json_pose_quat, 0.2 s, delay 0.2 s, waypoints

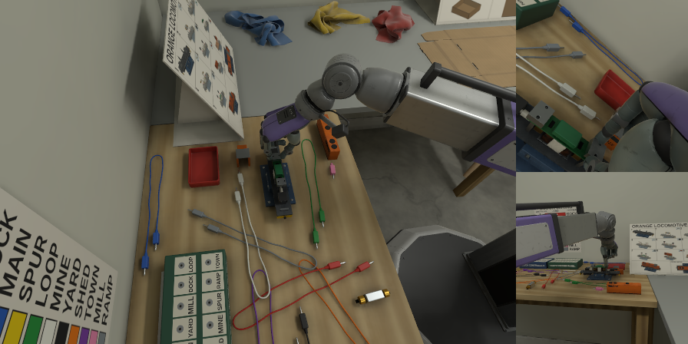R 698 -279 75, 0 0 -100, 100 -2 0, 1, tips 15 34 121, 15 64 122, 6 35 83, -8 30 75, -17 32 66. Base. Camera 804 128 625, -8 -55 -83, -99 14 0
{"arm": {"position": [0.698, -0.279, 0.075], "rotation": [0.001, 0.714, 0.700, -0.001], "gripper": 0.001, "thumb": [0.015, 0.034, 0.121], "index": [0.015, 0.064, 0.122], "middle": [0.006, 0.035, 0.083], "ring": [-0.008, 0.030, 0.075], "little": [-0.017, 0.032, 0.066]}, "base": [0.000, 0.000, 0.000]}

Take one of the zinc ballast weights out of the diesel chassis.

{"arm": {"position": [0.688, -0.331, 0.093], "gripper": 0.000, "thumb": [0.016, 0.042, 0.118], "index": [0.016, 0.055, 0.120], "middle": [0.006, 0.033, 0.077], "ring": [-0.008, 0.029, 0.069], "little": [-0.016, 0.030, 0.060]}}
